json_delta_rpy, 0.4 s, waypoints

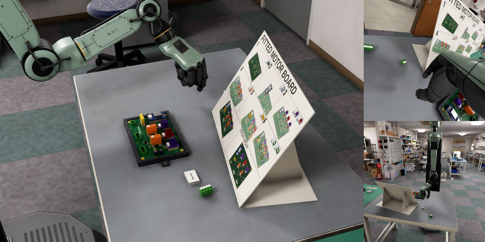R 629 -54 73, 9 6 -99, 51 -86 0, 22, tips 19 27 149, 20 85 150, 8 52 89, -13 48 79. Base. Camera 160 -1238 819, 28 77 -57, 93 -36 -4

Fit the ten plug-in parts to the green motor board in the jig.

{"arm": {"position": {"x": 136.6, "y": 47.7, "z": -8.0}, "rotation": {"roll": 2.6, "pitch": -5.0, "yaw": 25.6}, "thumb": {"thumb_x": 0.1, "thumb_y": 0.5, "thumb_z": -0.3}, "index": {"index_x": -0.1, "index_y": -0.4, "index_z": -0.1}, "middle": {"middle_x": -0.1, "middle_y": 0.1, "middle_z": 0.6}, "ring": {"ring_x": 0.0, "ring_y": -0.2, "ring_z": -0.1}}}
